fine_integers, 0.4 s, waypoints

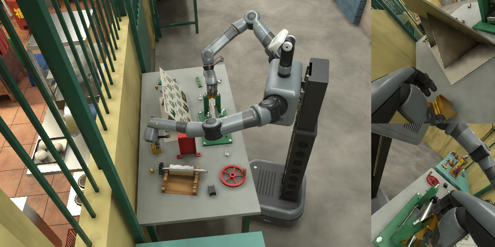R 443 -71 217, 1 1 -100, -37 93 0, 28, tips 17 24 124, 25 68 125, 6 69 125, -14 68 121. L 699 292 83, 1 0 -100, -47 88 -1, 50, tips 17 -13 123, 27 -80 125, 6 -80 125, -16 -81 121. Base. Camera 53 1380 1547, 26 -63 -73, -95 -29 -9
44251,-7123,21675,-5950,30702,78,2758,1707,2447,12365,2547,6848,12497,560,6863,12470,-1448,6825,12094,69889,29213,8290,-7526,30439,-86,4986,1708,-1336,12341,2655,-7984,12486,560,-7959,12466,-1562,-8071,12067,0,0,0

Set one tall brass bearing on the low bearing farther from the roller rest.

44239,-7073,17103,-5893,30722,-74,1325,2130,6235,10766,2349,4464,11677,560,5685,12045,-1446,6213,11945,69884,29084,5647,-7513,30436,-69,5029,1713,-1305,12343,2638,-8006,12487,560,-7978,12470,-1605,-8049,12066,6,0,6
